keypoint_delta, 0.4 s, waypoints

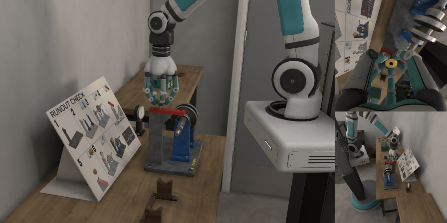R -12 413 1253, 0 100 0, 73 0 -68, 23, tips 0 -18 146, 18 -5 146, 12 17 146, -12 17 146, -19 -5 147. Base. Camera 657, 1 34 94, 100 -3 0

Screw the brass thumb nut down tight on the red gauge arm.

R500510500510500491490500509t501514492i487505493m487486489r512486490l519506488 B500500500
